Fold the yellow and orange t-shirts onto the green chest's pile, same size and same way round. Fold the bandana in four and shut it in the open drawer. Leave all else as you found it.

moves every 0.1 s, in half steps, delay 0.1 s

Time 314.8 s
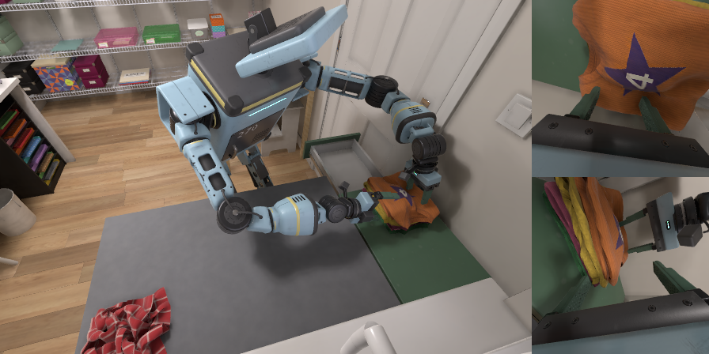C546 R602672378595525520525403505110e475646352 L638673395522597491479514597066e611615475

R477500494 L499476499
R480498494 L497476500500500500496
R480498494 L499476501
R480498497 L499476499
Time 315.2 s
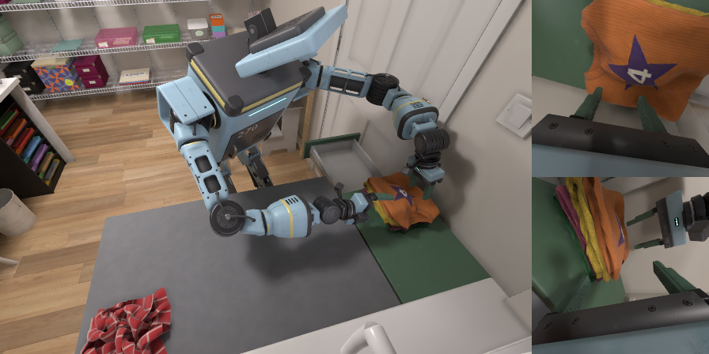C546 R597671377595525520525403505110e470648350 L637668395522597490479514597062e611612475

R482500496 L499476499
R483500497 L497480500
R490498499 L499488501
L500496500
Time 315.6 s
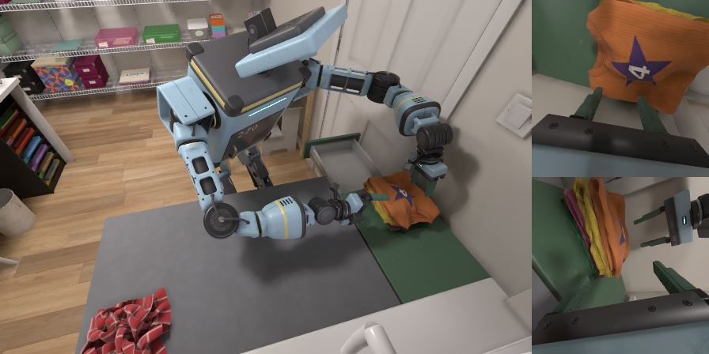C546 R594671376595525520525403505110e467648349 L637664395522597490479514597062e611611476

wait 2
R500500500
hold
R486494500499500499491 L499496513496500496494e507492524
R460482500 L496492533486498489500
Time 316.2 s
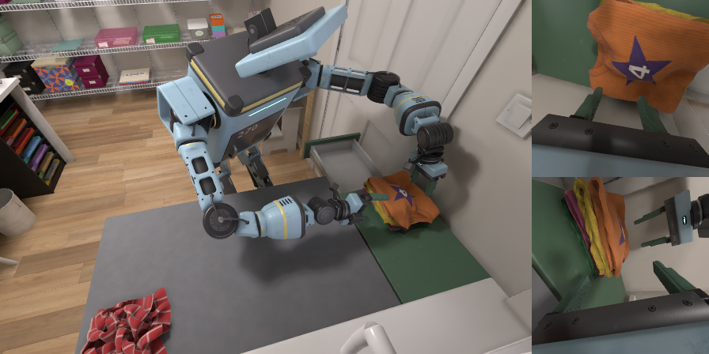C546 R594671376595525520525403505110e467648349 L637664395522597491479514597062e611611475

R449474506504504501489 L493488541480498486500
R459474513511512506500 L493492535486500492500
R470480516517520508496 L494496525490500496500
R476482516520522511500 L496500518493498496500
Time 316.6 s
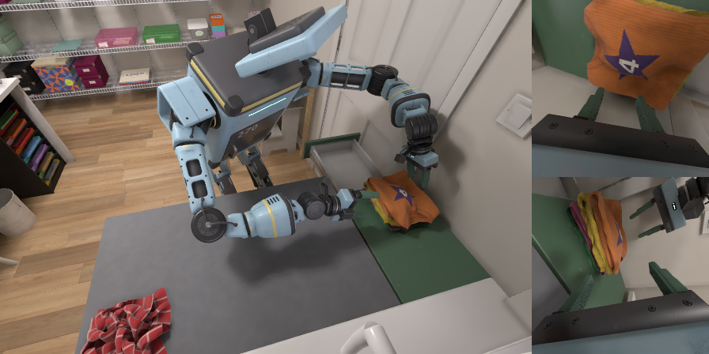C546 R585667378595526517526404501096e458653349 L636662402530593481480526594056e614610489

R479482516520522511496 L496498516493498496497
R480482517518522510500 L497498514494500497497
R482484516520524511496 L499498513494500497500
R485486516520522511500e514520525 L497500511493500496500
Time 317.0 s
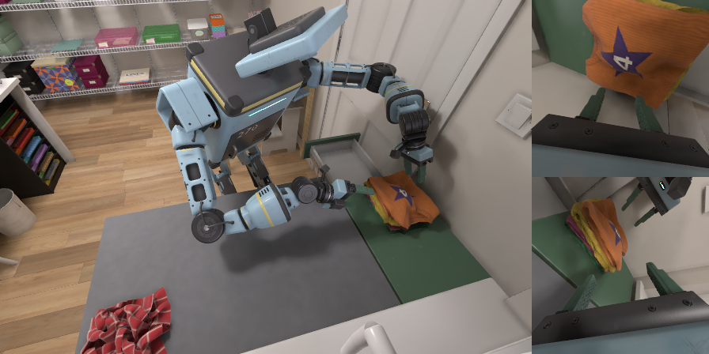C546 R580663381594532506533407482088e457663356 L635661405533591476480532593053e615611495

R486488514520522511497e517516523 L497500511493498496500
R487490513520522511500 L499500513493498496500
R490492516520522511496e527492501 L499498513493500499500
R493494518520520511500e530454467 L499498516493500499500
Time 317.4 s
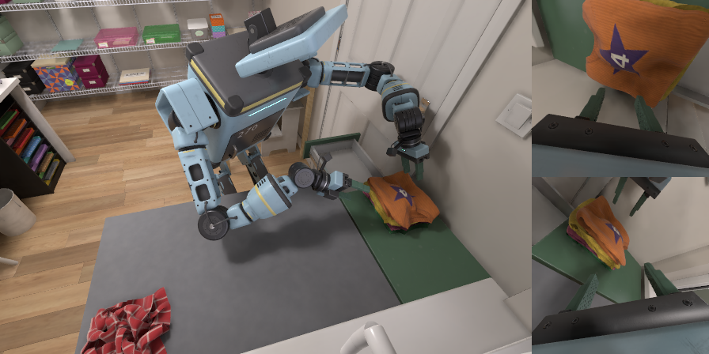C546 R577660384591540496536414463081e460667361 L634661408536589471481537591053e615611500

R497496520520520511496e532448464 L499500516493500496500
R499498521523520511500e534472491 L497500514493500496500
R502498527524520510496e537496517 L497502514494498497497
R504498533523520508500e541504527 L499500513494498497500
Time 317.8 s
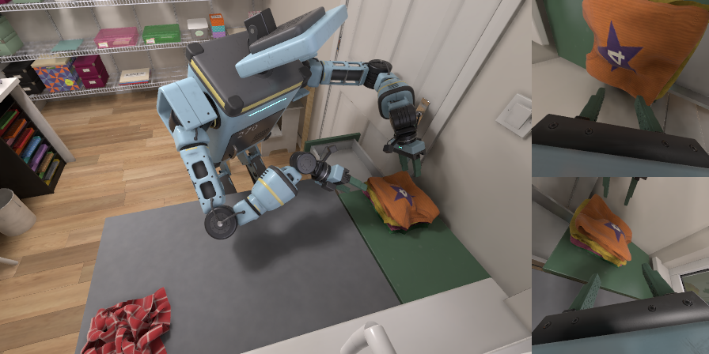C546 R576659388586549489536424445073e467659357 L634661411538586467482542589053e614612506

R509500534521520510496 L499502513493500496500
R510500535523520511500 L499502516492500497500
R514498537523518511496 L499502516492498497500
R516500538523518511500e550492532 L499502516493498499500
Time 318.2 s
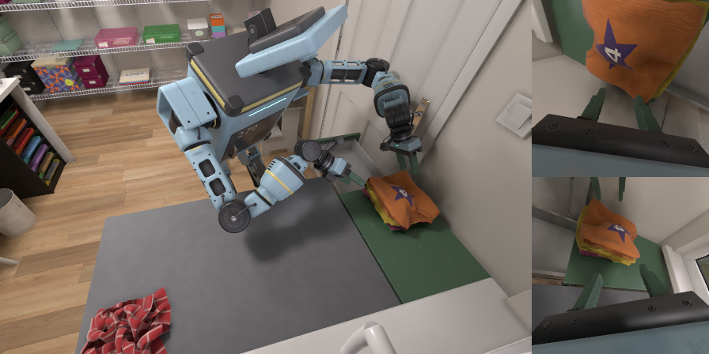C546 R578659396581557485531438428065e476660364 L634661414541583463482547586050e614612511

R519500541523520511496e551480525 L497504517494500497500
R521500541521520510500e551472522 L499504518493500496500
R527502544521516507495e547468518 L497504523493498496497
R533506547520512503500e541466510 L496506527490498496500
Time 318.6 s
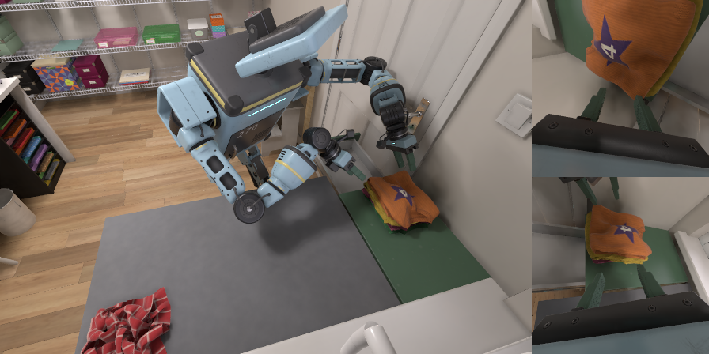C546 R582659405573567484523454414052e490655371 L633662418543580458483553583049e613613519

R541512546516506496497e534466505 L494510528489500497500
R548524545511498491500e525470503 L496516533489500497500
R553532544508494489497e523472503 L496516535487500496500
R553538544508494489500e521480510 L495520534489498497500
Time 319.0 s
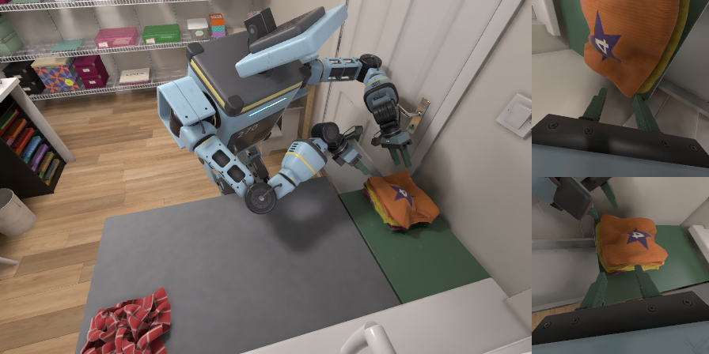C546 R590661414574567488519463409049e495650372 L632664424546576453484559579047e611614526

R541530532506494491500e514492514 L494514525490498499500
R520514517503496494500e506500508 L497506511
L500502503
hold
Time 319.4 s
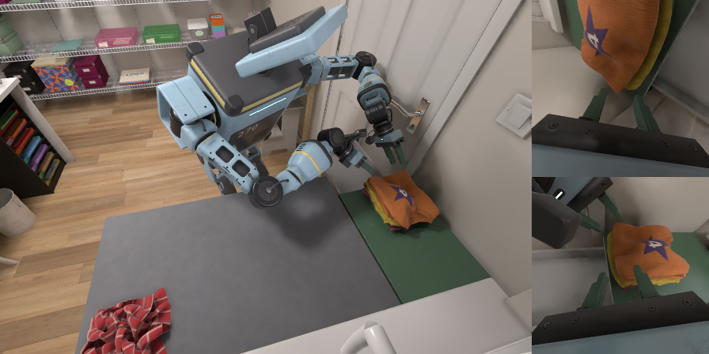C546 R598667421578562493519465408046e498647374 L632667429547571448484565575047e608614533

hold
hold
hold
R503500500 L503500500
hold
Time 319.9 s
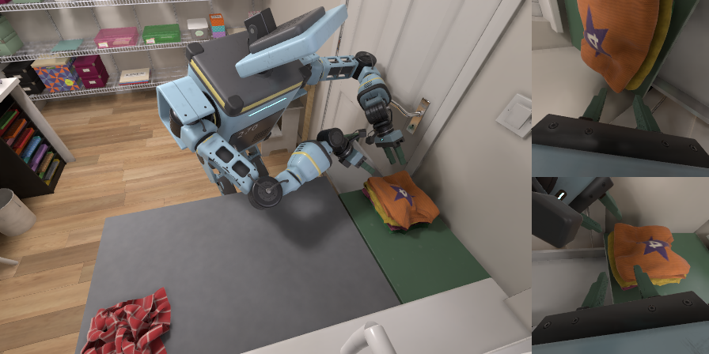C546 R598667420578562493520465408046e498647374 L632667429547571448484565575047e608615533

hold
hold
R499508490 L500506494
R501518482 L501512490
R504524476 L501516487
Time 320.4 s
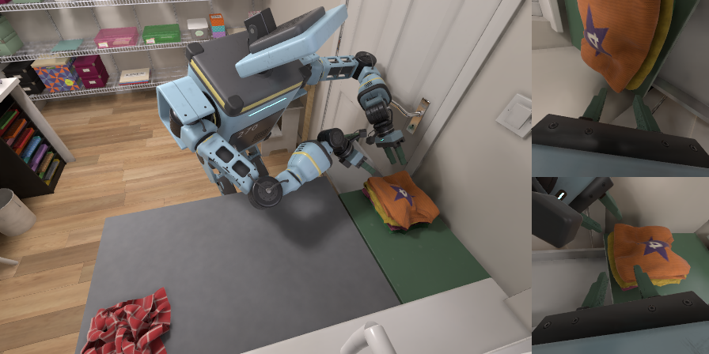C546 R599668420578562493520465408046e498647374 L632667429547571448484565575047e608615533

R507524479501500501500 L503516486
R511522483 L503518483500502500500
R514522486 L501522482
R517522489 L504524482
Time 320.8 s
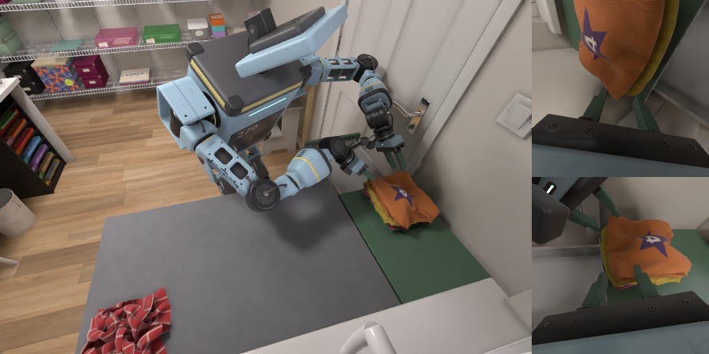C546 R600673415578563494520466408046e496649373 L632671426547571448484565575047e609616529

R520520494 L503524480
R521518498 L504522482
R520516503 L504522482
R513510501 L503514489
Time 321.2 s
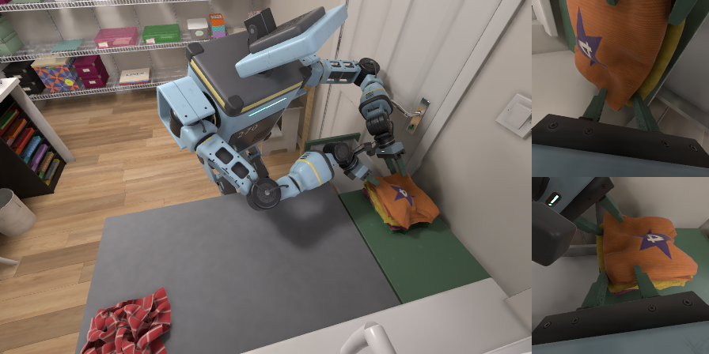C546 R604677414578563494520466408046e497649375 L633676422547572448485564575047e610619525

hold
hold
hold
hold
R501500499499502501490 L501500499501498501490
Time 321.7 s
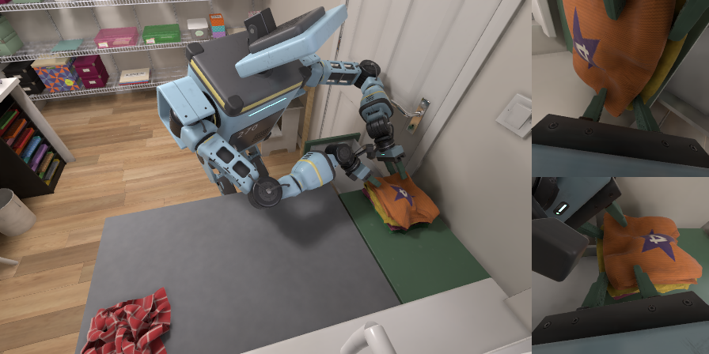C546 R606678414578563494520466408046e498650376 L633677420547571448485564575047e611620523

R501500499499502501490 L503500497501498501481
R501500499500500500490 L504500496
R501502496500500500490 L501500496500500500490
R501502496500500500490
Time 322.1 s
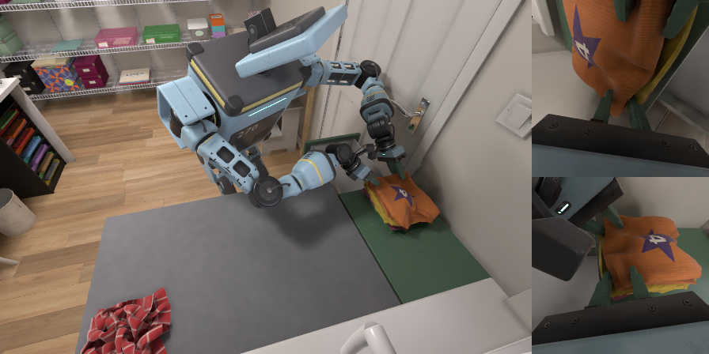C546 R606678414577563493519466408031e498649377 L634678420547572449483564575028e611620522

R500500497500500500490 L500500497500500500491
R500500497500500500490 L500502497
R500500497500500500492 L500502497500500500495
R501500496500500500494 L500502497500500500495
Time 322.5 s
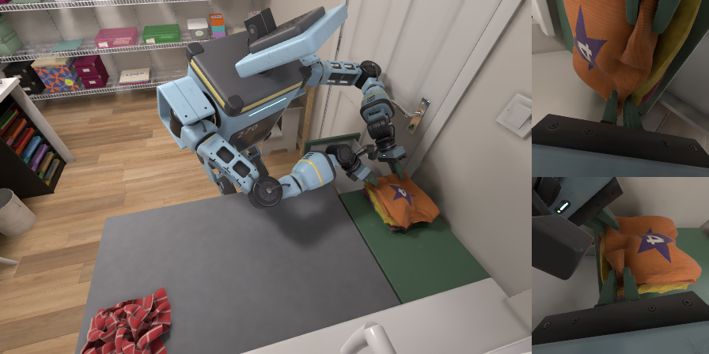C546 R606679413577563493519466408011e498649376 L634678419547572449483564575011e611620522

hold
L501500499
L501500499
hold
hold
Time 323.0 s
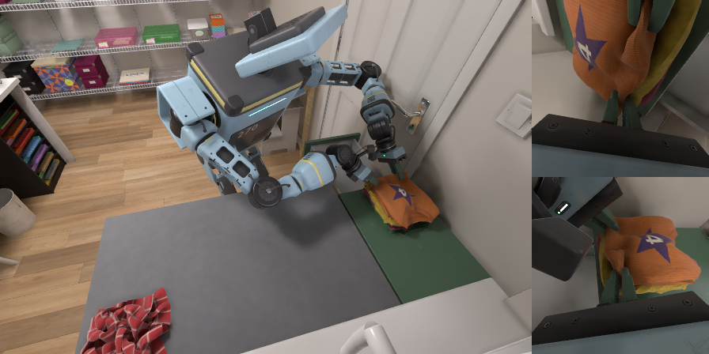C546 R606679413577563493519466408006e498649376 L634678419547572449483564575009e611620521

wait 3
R500488500 L501488499
R501476499 L501476499
R500468497 L500468497e503480500
R500470497 L500468497e503482500
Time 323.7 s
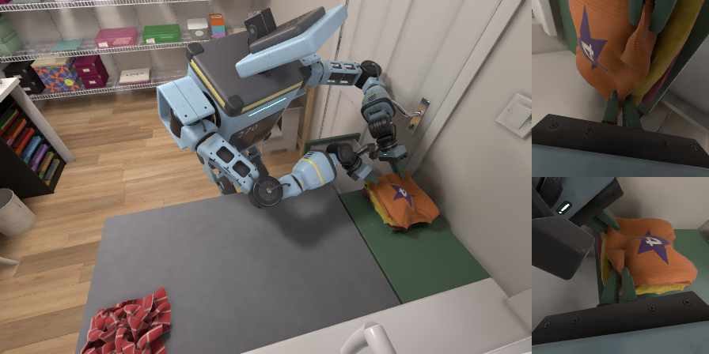C546 R606676413577563493519466408006e499648376 L634675418547572449483564575009e611620521

R500470494 L501470496
R501470493501500501500 L501472493503500500500
R501470490503500500500 L501470490
R500474489503500500500 L501472487503500500500
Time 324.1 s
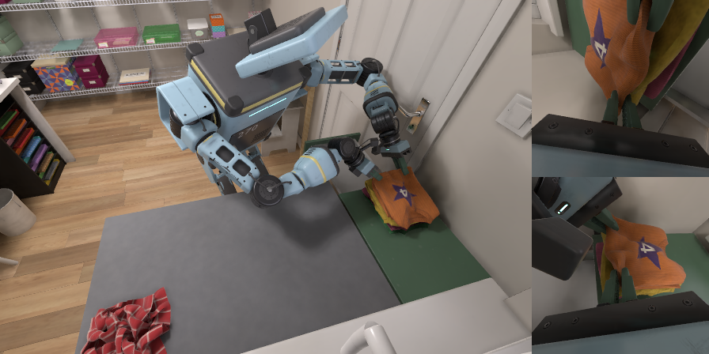C546 R607669411577563493519466408006e500645374 L634668417547573450483563576009e612616520

R501474484503500500500 L501474484
R501474484 L501476484503500500500
R500486492501500501500 L500486492
R500496497
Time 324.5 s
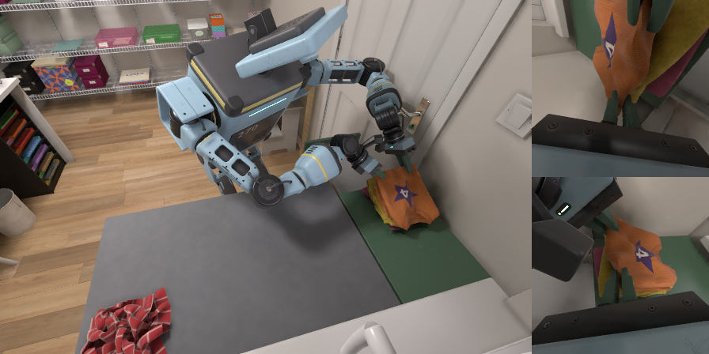C546 R607664409577563494519468407006e499643372 L634663414547574451483562577009e613615518

hold
hold
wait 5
L500498500
hold
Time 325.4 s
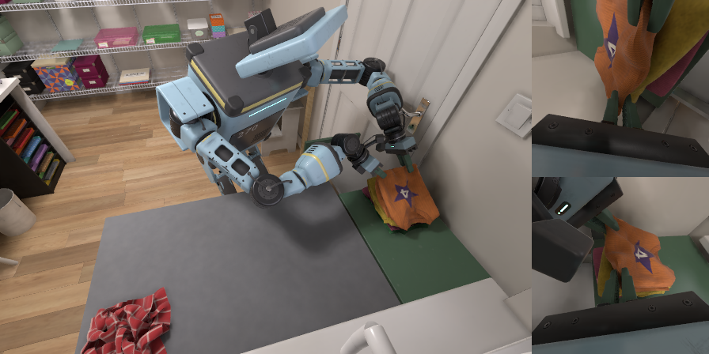C546 R607663408577564494520468407006e500642372 L634662414547574451483562577009e613615517

hold
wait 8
R499508504 L500510506
R499518510499500499500 L499520510497500500500
R497522514496500499500 L499524513
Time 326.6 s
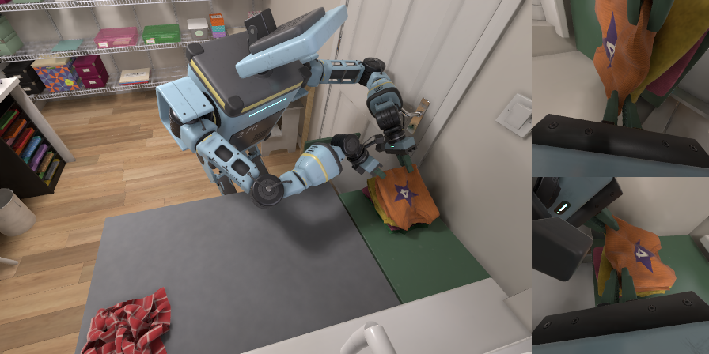C546 R607665409577563494519468407006e499643372 L634664415547573451483562576009e613615518

R497522514 L497522514497500500500
R499522513 L499522513497500500500
R500522511499500499500 L499522510497500500510
R499514507 L499514507499500499506
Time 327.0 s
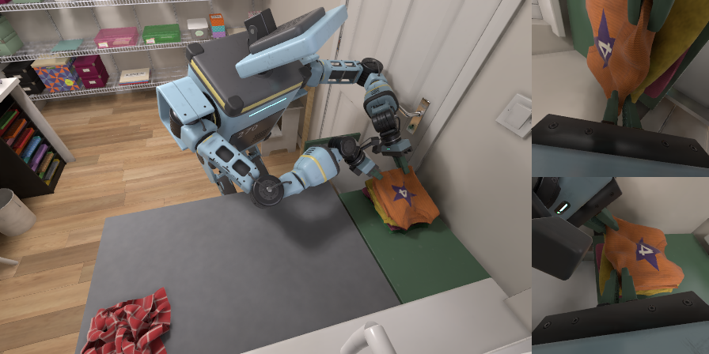C546 R606669411577563493519466408006e499645374 L634668418547573449483563575011e612617521

hold
L500500500500500500503
hold
L500500500
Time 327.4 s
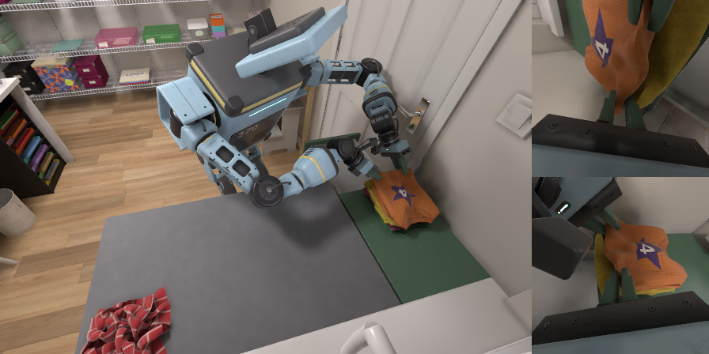C546 R606670412578563493519466408006e499646374 L634670418547572449483564575018e612617522

hold
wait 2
L501502499500500500491
L501502499500500500491
L501504499
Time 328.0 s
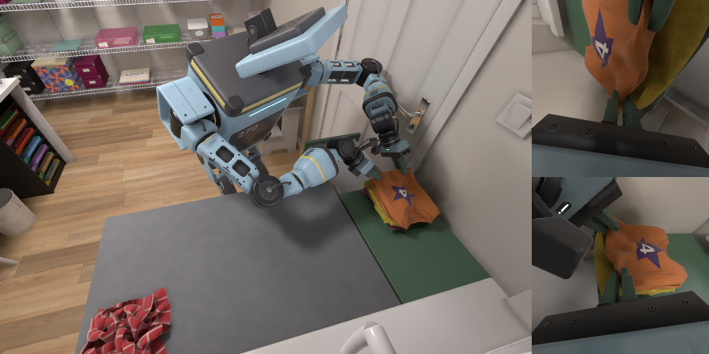C546 R606670412578563493519466408006e499646374 L634670418547572449483564575009e612617522

hold
L501502499
hold
hold
hold
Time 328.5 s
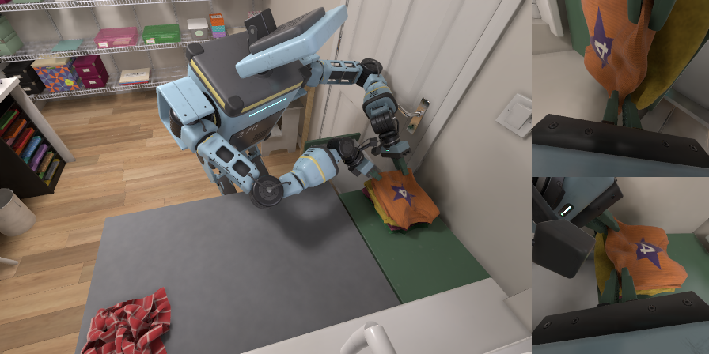C546 R606670412578563493519466408006e499646374 L634670418547572449483564575009e612618521

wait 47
R501476487 L501476487
R504454473501500501500 L503454475503500500500
R505446466 L504444465
R505448463503500500500 L505448463503500500500e508478463
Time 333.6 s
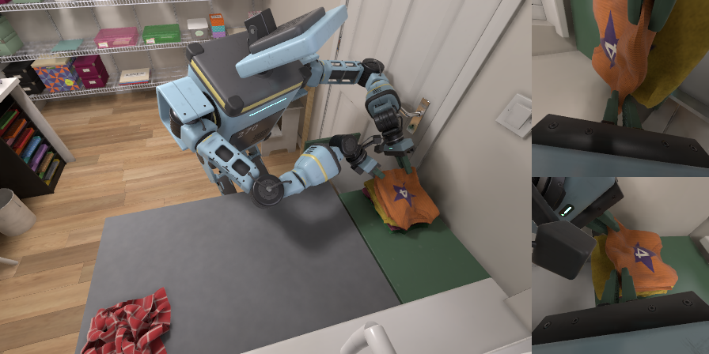C546 R607664409577563493519466408006e499644373 L635664414547573450483563576009e612616519

R505450460503500500500 L507450462503500500500
R505454463503500500500 L507454462
R504474476501500501500 L503472475501500501500
R501490490
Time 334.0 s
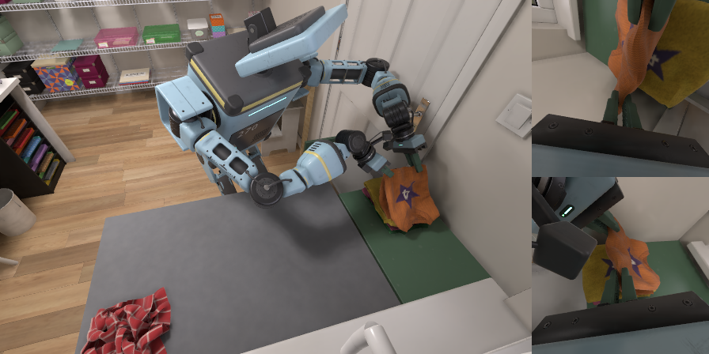C546 R608654400577563494519468407006e499636368 L636654406546574451483562577009e614612510

hold
hold
hold
hold
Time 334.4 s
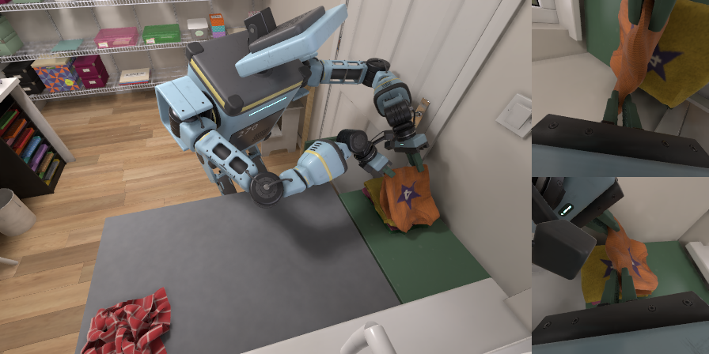C546 R608654400577563494519468407006e499636368 L636653406546574451483562577009e614612510

hold
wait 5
R503482480501500499500 L506482480501500499500
R505466460504500499500 L508466460
R508458449 L508458449503500500500
